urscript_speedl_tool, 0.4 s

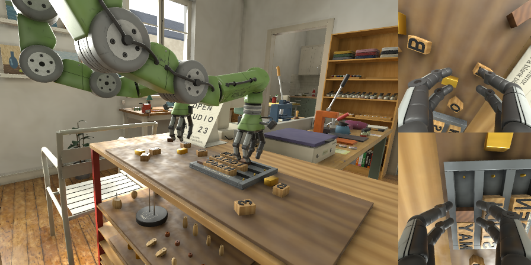R 181 233 743, 0 100 0, -73 0 -68, 42, tips 18 -29 146, 18 29 147, -18 30 146, -18 -30 147. L -70 215 935, 0 100 -1, 42 1 91, 46, tips 19 31 147, 18 -31 147, -18 -30 147, -18 31 147. Base. Camera 285, 1 20 98, 100 -3 0

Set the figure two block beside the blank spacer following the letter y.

speedl(in_tool([-0.086, 0.072, -0.035, -0.03, 0.09, 0.66]), a=5) # right
rq_move(169) # right
set_thumb([0.000, 0.000, 0.000]) # right
set_index([0.000, 0.000, 0.000]) # right
set_middle([0.000, -0.004, 0.000]) # right
set_ring([0.000, 0.000, 0.000]) # right
speedl(in_tool([0.119, 0.132, 0.003, -0.01, 0.01, -0.67]), a=5) # left
rq_move(161) # left
set_thumb([0.000, 0.000, 0.000]) # left
set_index([0.000, 0.000, 0.000]) # left
set_middle([0.000, 0.000, 0.000]) # left
set_ring([0.000, 0.000, 0.000]) # left
set_base([0.000, 0.000, 0.000])
